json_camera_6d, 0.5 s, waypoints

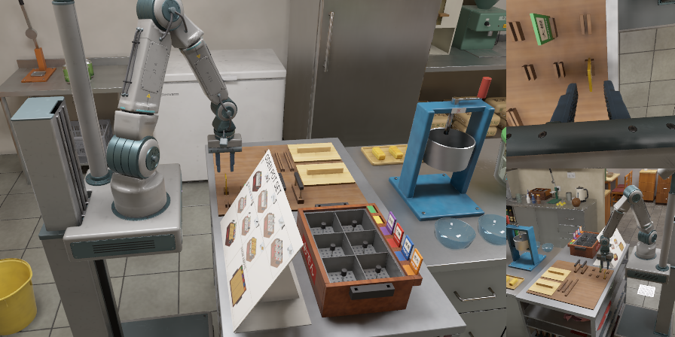R -96 -2 1429, -1 85 53, -99 5 -11, 34. Base. Camera 859, 1 -85 -52
{"arm": {"position": [-0.096, -0.002, 1.429], "rotation": [0.124, 0.524, -0.842, -0.992, 0.053, -0.113], "gripper": 0.034}, "base": [0.000, 0.000, 0.000]}

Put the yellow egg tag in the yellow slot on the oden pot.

{"arm": {"position": [-0.095, 0.035, 1.452], "rotation": [0.133, 0.524, -0.842, -0.991, 0.058, -0.120], "gripper": 0.034}, "base": [0.000, 0.000, 0.000]}
